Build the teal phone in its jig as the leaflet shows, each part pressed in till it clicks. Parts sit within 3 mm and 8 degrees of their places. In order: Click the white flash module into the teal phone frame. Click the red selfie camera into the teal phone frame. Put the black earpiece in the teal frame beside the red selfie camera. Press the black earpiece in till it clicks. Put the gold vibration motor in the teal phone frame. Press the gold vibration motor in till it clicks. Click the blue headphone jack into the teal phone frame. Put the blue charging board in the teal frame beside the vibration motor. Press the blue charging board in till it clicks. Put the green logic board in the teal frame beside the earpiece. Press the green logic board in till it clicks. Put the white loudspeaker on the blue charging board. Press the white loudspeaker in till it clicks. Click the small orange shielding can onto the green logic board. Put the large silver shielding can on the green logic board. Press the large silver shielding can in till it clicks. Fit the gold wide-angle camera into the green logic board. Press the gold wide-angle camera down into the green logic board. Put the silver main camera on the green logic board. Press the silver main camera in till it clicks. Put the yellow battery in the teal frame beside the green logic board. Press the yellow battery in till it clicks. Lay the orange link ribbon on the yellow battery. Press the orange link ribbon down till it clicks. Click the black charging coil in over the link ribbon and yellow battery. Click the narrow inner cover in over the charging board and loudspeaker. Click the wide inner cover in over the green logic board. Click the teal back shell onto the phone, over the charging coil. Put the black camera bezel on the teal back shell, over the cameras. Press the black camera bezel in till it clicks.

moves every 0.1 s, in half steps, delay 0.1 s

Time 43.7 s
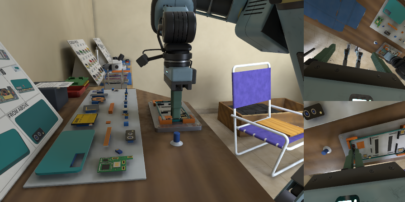C517 R516550379500600500491500600007e520465450 L524488308500600500466500594110e573463257

hold
R500504500
hold
R500504500
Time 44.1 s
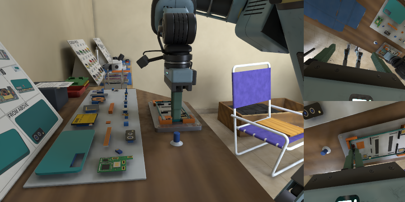C517 R516551379500600500491500600007e520466450 L524488308500600500466500594110e573463257

hold
hold
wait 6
R500500500502500500506
hold
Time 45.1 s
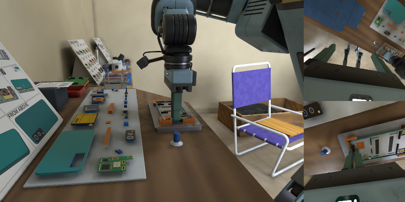C517 R516551379500600500491500600007e520466450 L524488308500600500466500594110e573463257

hold
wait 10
R500498498
R500496496
R501498494
